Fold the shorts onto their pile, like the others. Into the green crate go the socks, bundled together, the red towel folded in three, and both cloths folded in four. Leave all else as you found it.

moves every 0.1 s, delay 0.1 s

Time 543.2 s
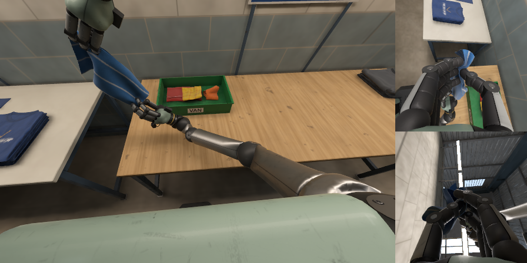C555 R436597352426433494509500400000t500497645i523495644m500511650r477496644e547614304 L425540353433572521509481598000t500506643i523495645m500488647r477494645e445473271 E495555

hold
hold
hold
hold
hold
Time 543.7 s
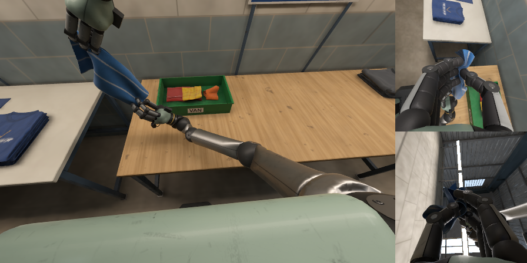C555 R436597352426433494509500400000t500497645i523495644m500511650r477496644e547614304 L425540353433572521509481598000t500506643i523495645m500488647r477494645e445473271 E495555

hold
hold
hold
hold
R504499497499499499500 L498503497500500499500
R508500495498498497500 L496508495500499497500
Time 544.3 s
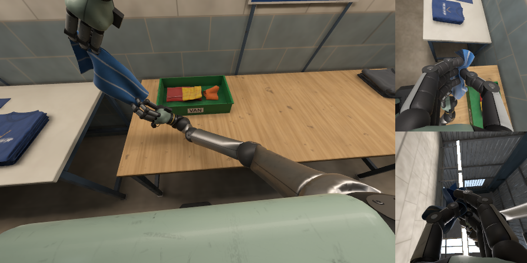C555 R436597352426433494509499400000t500497644i523495644m500511650r477496644e547614304 L425540353433572521509481598000t500506643i523495645m500488647r477494645e445473271 E495555

R512501494496497495500 L493514492499499496500
R516501493494496493500t500509495 L492518490499499496500
R517501491494495492500e534491507 L491519490499499495500
R517501491494495492500 L491519490499499494500
R516500492494495492500 L491519490499499495500
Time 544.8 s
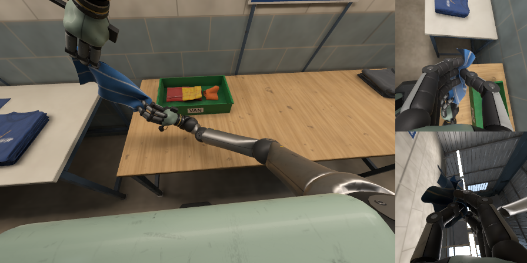C555 R443598349419442494515489402000t500498644i523495644m500511650r477495644e562612307 L420549349439577518506482598000t500506643i523495645m500488647r477494645e435473271 E495555

R515500492493494492500 L491520489499499495500
R515500492493494492500 L491521489499499494500e480504500
R514499492492495491500 L492520490499499494500
R513498492490495491500 L492519490499499495500
R513498492489495491500 L492520489499499495500
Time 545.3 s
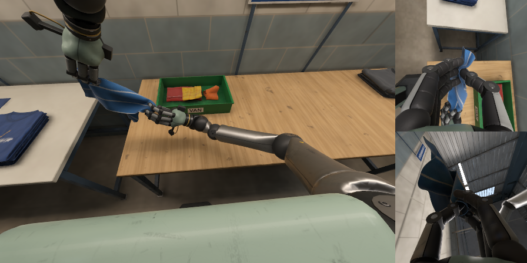C555 R451598345411454494521472406000t500498644i523495644m500511650r477495644e578606308 L416560344447583515502483599000t500506643i523495645m500488647r477494645e423474270 E495555

R512498492488495491500 L492521490498499495500
R511497493488495491500 L492520490498499495500
R511497493489495491500 L493520490499499495500
R510497493489495491500 L494519490499499495500e477511504
R509497492488495492500 L496518491498499495500e475514507
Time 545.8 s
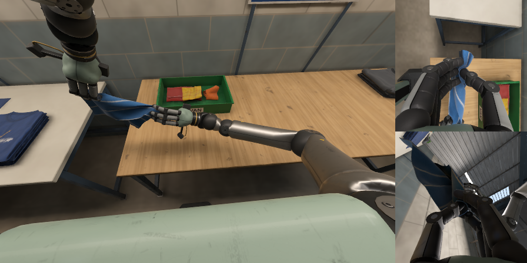C555 R457597342405469494523448418000t500498644i523495644m500512650r477495644e591599308 L412572339454588512499486599000t500506643i523495645m500488647r477494645e412477270 E495555

R507498493488495492500 L497517492498499495500e479513507
R506498494487496492500 L499516492498499495500
R506498493486498493500 L501515492499500496500
R506498492486499494500 L501514492499500496500
R505498492486498494500 L501513493498499496500
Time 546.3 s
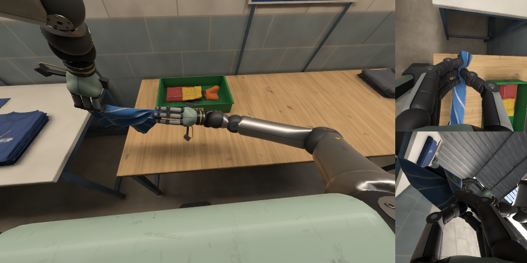C555 R461597338402481494519426435000t500498644i523495644m500512650r477495644e599594307 L411582335462592509496489599000t500506643i523495645m500488647r477494645e401483272 E495555

R505498493486498494500e508492499 L500513493498499495500
R505499494486499494500e508492499 L500513493498499495500e485512505
R504499493486499494500e507494499 L500513493498499496500e482517506
R504498493486498494500 L500513493498500496500
R504498494486498494500 L500513494498500495500
